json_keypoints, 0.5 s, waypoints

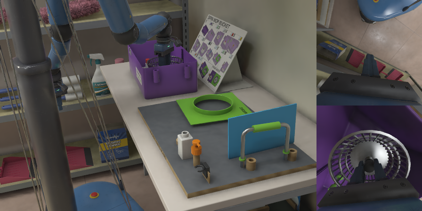R 479 23 900, 0 0 -100, -92 -40 0, 29. L 72 431 670, 0 0 -100, -100 -3 0, 0. Base. Camera -422 -1358 1487, 47 77 -43, 84 -55 -6
{"right": {"points": [479.0, 22.9, 1019.6, 501.2, 32.6, 899.6, 456.1, 13.1, 899.7]}, "left": {"points": [72.3, 430.7, 790.5, 62.2, 430.8, 670.5, 82.2, 431.4, 670.5]}, "base": [0.0, 0.0, 0.000]}

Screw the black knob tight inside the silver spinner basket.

{"right": {"points": [479.1, 23.7, 1019.3, 497.7, 11.3, 899.2, 460.0, 36.3, 899.3]}, "left": {"points": [72.2, 430.7, 790.4, 62.2, 430.8, 670.4, 82.1, 431.4, 670.4]}, "base": [0.0, 0.1, 0.000]}
